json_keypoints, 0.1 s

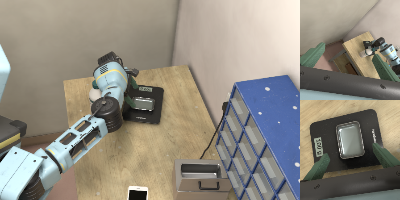R 698 -315 80, 16 -47 -87, -95 -31 0, 100. L 383 298 461, 77 -39 -50, -20 -90 39, 110. Camera -326 -759 1296, 63 23 -74, 39 -92 5
{"right": {"points": [678.8, -258.4, 183.9, 754.7, -296.8, 80.2, 640.6, -334.0, 79.8]}, "left": {"points": [289.9, 344.0, 521.2, 369.9, 239.2, 486.0, 395.4, 356.3, 435.5]}}

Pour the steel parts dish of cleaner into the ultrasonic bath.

{"right": {"points": [681.5, -264.5, 153.7, 756.3, -305.3, 50.0, 641.2, -339.4, 49.9]}, "left": {"points": [290.0, 344.1, 521.4, 370.0, 239.3, 486.2, 395.5, 356.3, 435.7]}}
